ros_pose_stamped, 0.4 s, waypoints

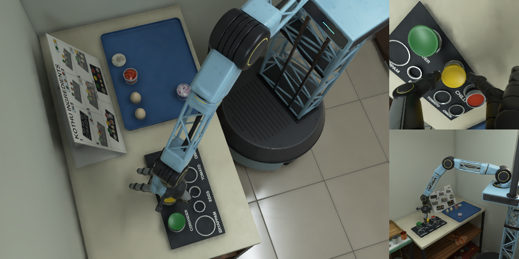R 806 208 74, 3 2 -100, 51 -86 0, 57, tips 0 -42 176, 30 124 158, 0 38 178, -30 124 157. Camera 1029 518 1702, -25 -26 -93, -81 59 6
pose: {position: {x: 0.8055, y: 0.2076, z: 0.0744}, orientation: {x: -0.965, y: -0.262, z: -0.017, w: 0.004}}
gripper: {position: 0.0569}
thumb: {thumb_x: 0.0000, thumb_y: -0.0418, thumb_z: 0.1757}
index: {index_x: 0.0303, index_y: 0.1241, index_z: 0.1576}
middle: {middle_x: 0.0000, middle_y: 0.0384, middle_z: 0.1779}
ring: {ring_x: -0.0303, ring_y: 0.1242, ring_z: 0.1575}

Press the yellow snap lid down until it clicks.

pose: {position: {x: 0.8056, y: 0.2079, z: 0.0808}, orientation: {x: -0.965, y: -0.262, z: -0.017, w: 0.004}}
gripper: {position: 0.0398}
thumb: {thumb_x: 0.0000, thumb_y: -0.0346, thumb_z: 0.1746}
index: {index_x: 0.0303, index_y: 0.1110, index_z: 0.1680}
middle: {middle_x: 0.0000, middle_y: 0.0294, middle_z: 0.1761}
ring: {ring_x: -0.0303, ring_y: 0.1108, ring_z: 0.1681}
